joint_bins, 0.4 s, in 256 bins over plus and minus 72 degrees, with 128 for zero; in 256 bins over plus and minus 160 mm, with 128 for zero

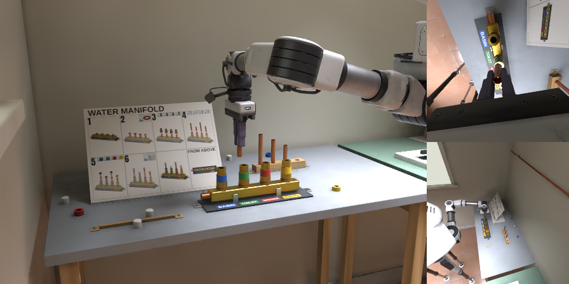R joints -70 106 89 111 74 85 78, 686 105 1003, 0 -1 -100, 88 -48 0, 14. Torso joints 665. Base. Camera -32 1021 1292, 65 -72 -24, -75 -66 -2

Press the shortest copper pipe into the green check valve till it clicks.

128 127 129 130 129 127 126 0 128 128 128 128
